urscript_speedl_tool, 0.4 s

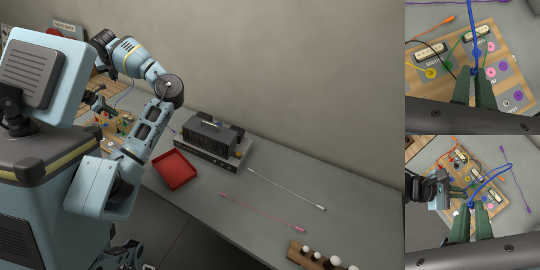R -402 465 858, -24 87 43, 87 0 49, 9. L -479 698 892, 54 81 20, 35 0 -94, 9. Base. Camera 864, -1 70 72, 100 1 0

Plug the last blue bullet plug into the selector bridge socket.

speedl(in_tool([-0.087, 0.035, 0.249, -0.02, 0.16, 0.05]), a=5) # right
rq_move(255) # right
speedl(in_tool([-0.102, -0.108, -0.037, -0.01, 0.01, 0.06]), a=5) # left
rq_move(254) # left
set_base([0.000, 0.000, 0.000])
